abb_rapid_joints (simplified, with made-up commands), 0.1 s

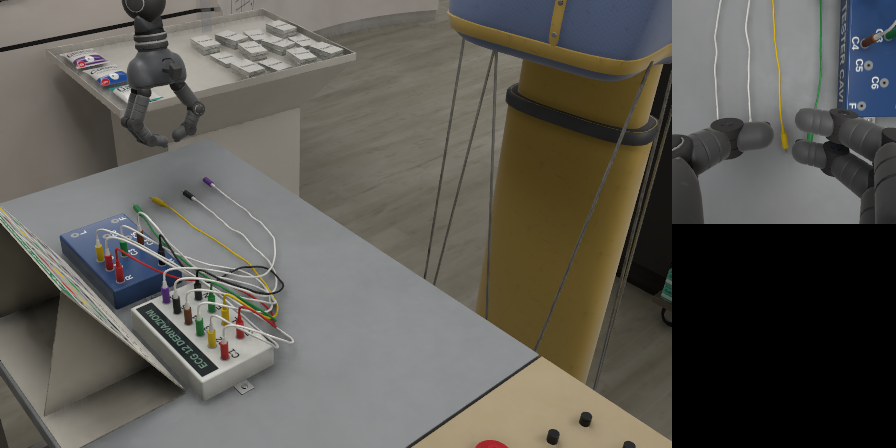R joints 43 77 -57 112 -72 -4 130, 592 -496 163, 7 23 -97, 98 -20 2, 16, tips 0 -20 158, 15 18 160, -15 18 160. Torso joints 927. Base. Camera 1382 608 836, -64 -55 -54, -67 74 3
MoveAbsJ [43.4,76.8,-56.6,111.5,-71.7,-4.1,130.3], v10, fine, tool0;
g_MoveTo 16.0;
Set_thumb [0.0,-20.2,158.1];
Set_index [15.2,18.4,160.2];
Set_middle [-15.2,18.1,160.0];
Set_torso [927.1];
Set_base [0.0,0.0,0.0];

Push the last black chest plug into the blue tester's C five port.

MoveAbsJ [42.2,76.1,-59.7,113.8,-76.6,-14.1,128.9], v400, fine, tool0;
g_MoveTo 16.3;
Set_thumb [0.0,-20.4,158.3];
Set_index [15.2,18.6,160.3];
Set_middle [-15.2,18.3,160.2];
Set_base [0.1,0.0,0.0];
